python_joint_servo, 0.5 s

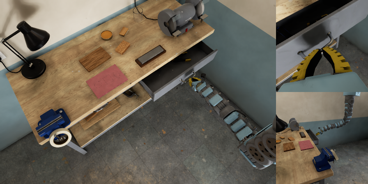R joints 41 -2 20 22 14 -11 -148, 365 -521 59, 43 -70 -57, -85 -53 0, 6. Torso joints 331. Base. Camera 486 277 1222, 17 -43 -88, -94 -33 -2
arm.servo_j([0.707, -0.028, 0.350, 0.391, 0.247, -0.196, -2.584])
arm.gripper.move(0.006)
torso.move(0.331)
base.move(0.000, 0.000, 0.000)

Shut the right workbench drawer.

arm.servo_j([0.549, 0.083, 0.295, 0.276, 0.158, -0.166, -2.637])
arm.gripper.move(0.007)
